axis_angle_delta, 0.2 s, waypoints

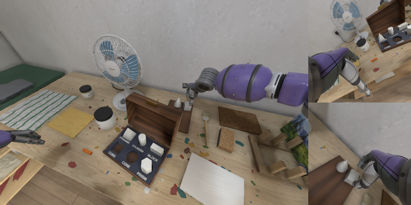R 633 -202 237, 0 0 -100, 100 -10 0, 49, tips 15 15 125, 24 79 126, 7 79 125, -10 40 66. L 272 389 325, 0 0 -100, -96 29 0, 96, tips 15 12 123, 21 -106 124, 4 -106 125, -13 -107 122. Base. Head 0 43. Camera 141 0 672, 73 0 -68, 0 -100 0

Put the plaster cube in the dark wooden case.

right position: 0.0 0.0 -0.2; rotation: 0.03 0.66 -0.75 0.5; gripper: 5.0; thumb: 0.0 0.0 0.0; index: 0.0 0.0 0.0; ring: 0.0 0.0 0.0
left position: 0.0 0.0 0.0; rotation: -0.24 0.07 0.97 0.6
base: 0.0 0.0 0.0
